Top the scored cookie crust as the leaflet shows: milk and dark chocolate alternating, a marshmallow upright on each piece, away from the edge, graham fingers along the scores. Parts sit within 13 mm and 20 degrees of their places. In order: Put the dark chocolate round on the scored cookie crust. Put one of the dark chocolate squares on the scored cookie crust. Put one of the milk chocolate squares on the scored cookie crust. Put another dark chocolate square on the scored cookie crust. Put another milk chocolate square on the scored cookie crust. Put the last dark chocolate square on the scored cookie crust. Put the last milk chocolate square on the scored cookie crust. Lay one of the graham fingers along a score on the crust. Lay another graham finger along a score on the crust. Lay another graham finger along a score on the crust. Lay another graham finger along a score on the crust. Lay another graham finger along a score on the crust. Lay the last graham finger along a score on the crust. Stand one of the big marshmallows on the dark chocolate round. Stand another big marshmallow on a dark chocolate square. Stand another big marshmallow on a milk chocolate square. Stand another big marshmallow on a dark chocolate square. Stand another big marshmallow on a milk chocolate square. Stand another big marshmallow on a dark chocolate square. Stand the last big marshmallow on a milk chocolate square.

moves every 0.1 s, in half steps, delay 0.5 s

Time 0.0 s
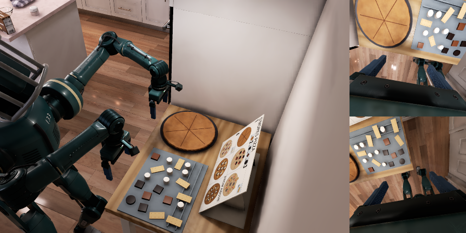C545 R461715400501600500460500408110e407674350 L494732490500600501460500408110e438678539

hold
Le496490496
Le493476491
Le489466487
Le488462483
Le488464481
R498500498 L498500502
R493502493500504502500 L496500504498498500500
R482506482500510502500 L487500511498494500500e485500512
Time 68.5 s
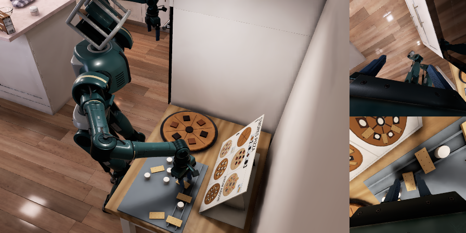C545 R525785428517598494435506424041e446709415 L479732653500600500545500410110e405675665

hold
R500500500500500500497
R500498500
R500488500
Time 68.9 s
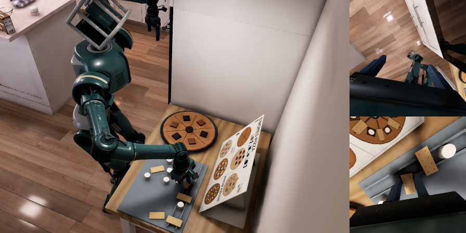C545 R525788428517598494436506423034e447710415 L479732653500600500545500410110e405675665

R500476500500500502500
R499466506504502509500
R501462514508502517500
R507474533508502521500
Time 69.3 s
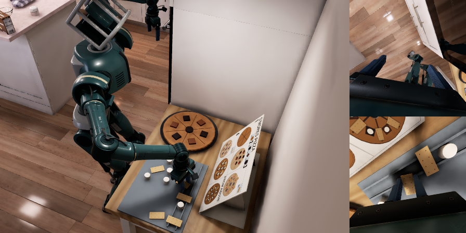C545 R525789428517598494436506423030e447710415 L479732653500600500545500410110e405675665

R516488556508504521500
R527496580505508515500e568488533
R537496598501510506500e567484537
R542496612500510500500
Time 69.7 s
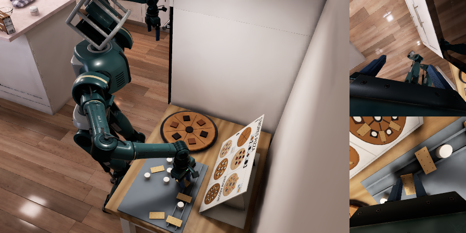C545 R525783429512599495435505424030e449709415 L479732652500600500545500410110e405675665

R543496618500510500500
R546498619500510500500
R548500619500512500500
R544504613500512500500
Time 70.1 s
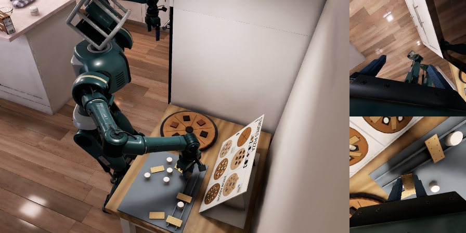C545 R528781440500600500432500426030e458707420 L479732652500600500545500410110e405675665

R541506606500510498500
R533506587502508498500
R524508566502506500500e533502548
R517506543
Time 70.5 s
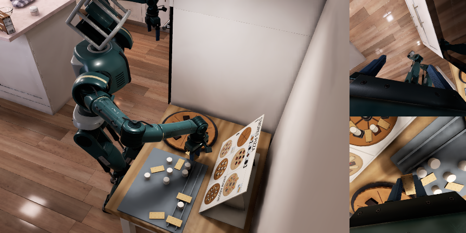C545 R539780467500600500426500432030e477706434 L479732652500600500545500410110e405675665

R512506526500502498500
R504508511
R500506502
R500504498
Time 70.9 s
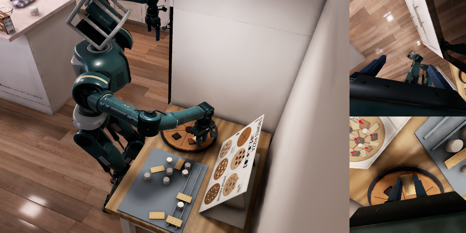C545 R546781486500600500422500437030e486707445 L479732653500600500545500410110e405675665

hold
hold
hold
R504512491
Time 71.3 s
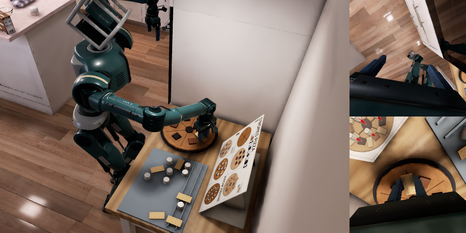C545 R548783493500600500421500439030e490708450 L479732653500600500545500410110e405675665

R507522486500500502500
R502526491
R498520502
R495514507
R495510507500500500506
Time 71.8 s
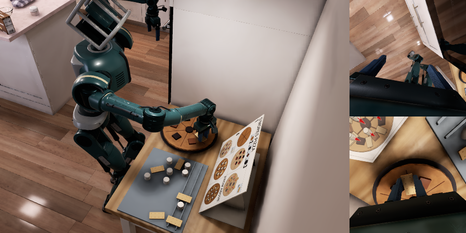C545 R548783493501600500421500439030e490708450 L479732653500600500545500410110e405675665

R497504505
hold
hold
R500498500
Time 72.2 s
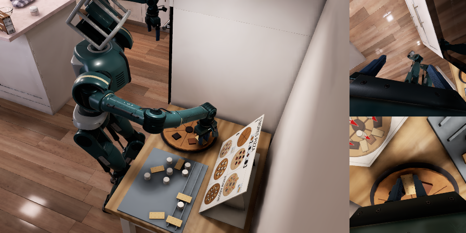C545 R549788491499600500421500439030e490711450 L479732652500600500544500410110e405675665

R500488500
R500476498
R497464495500498500500
R491462488500496500537
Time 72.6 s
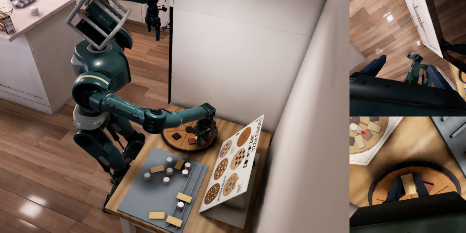C545 R548789492499600500421500439036e490711451 L479732653500600500544500410110e405675665

R478474472500488500500
R460490453500480500500
R442498428500472500500
R428496411500466500500
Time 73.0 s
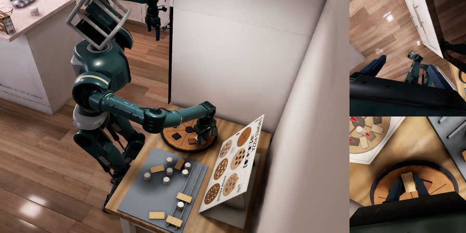C545 R548784492500600500421500439036e490709450 L479732653500600500545500410110e405675665

R421496404500462502500e415488418
R421498408500464502500
R435500424500470502500
R448500439500476502500
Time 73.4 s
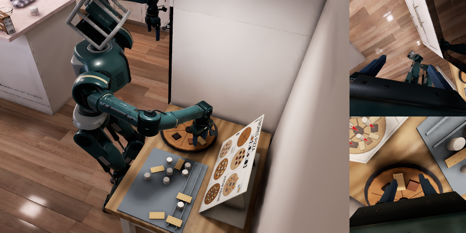C545 R540781482500600500430500428066e482706439 L479732653500600500545500410110e405675665

R467500460500484500500
R481500477500490500500
R492502491
R497506496
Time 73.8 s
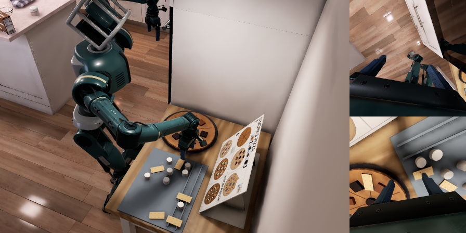C545 R525780463500600500450500413073e464705423 L479732652500600500544500410110e405675665

hold
hold
hold
R500520502
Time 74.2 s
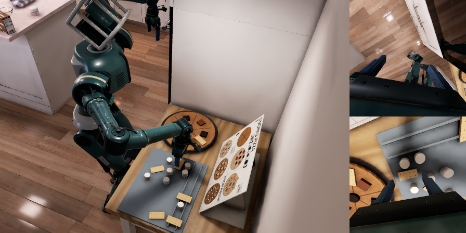C545 R520780457500600500458500409073e458706420 L479732653500600500545500410110e405675665

R501538504498502500497
R500544502
R502536500
R498526500500500500497
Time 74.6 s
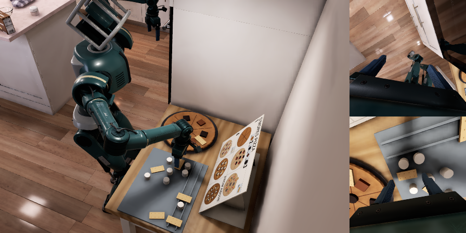C545 R519781457500600500458500409073e458706419 L479732653500600500545500410110e405675665

R500516502
R500508500500500498497
hold
R500498500500500500497
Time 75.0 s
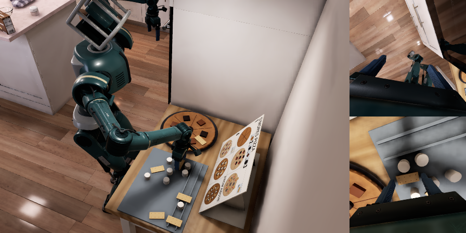C545 R520788457499600499457499410070e460708420 L479732653500600500545500410110e405675665

R500496500
R500488500
R500478500
R503466505500502500500
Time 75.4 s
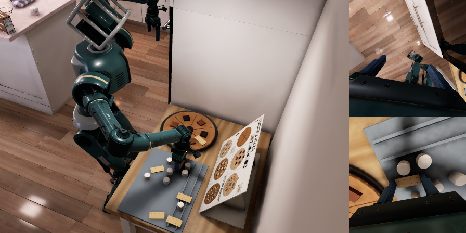C545 R520791457500600499457499410064e460710420 L479732653500600500545500410110e405675665

R509460512500506500500e505482503
R518466529500514500500e521478514
R528480547500524500500
R543488571500534500500
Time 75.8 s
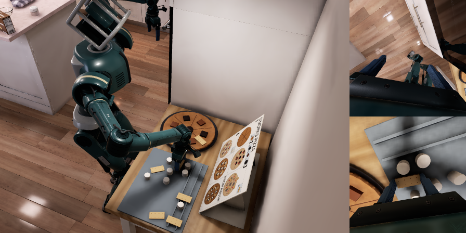C545 R520789457500600499457499410062e460710420 L479732653500600500545500410110e405675665

R556488590500544500500
R562492601500550500500
R565496605500552500500
R568498608500554500500
